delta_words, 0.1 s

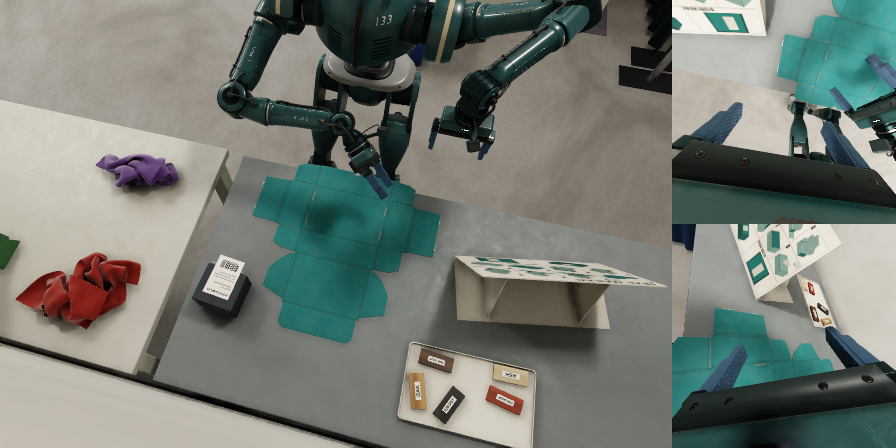R 120 1093 614, 55 49 -67, -22 -69 -69, 110. L 280 937 635, 0 100 0, -96 0 26, 110. Base. Camera 1289, -1 91 42, 100 1 0

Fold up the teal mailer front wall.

R left 16 down 40 away 30 tipaway 13 cw 7 tipleft 4 L right 0
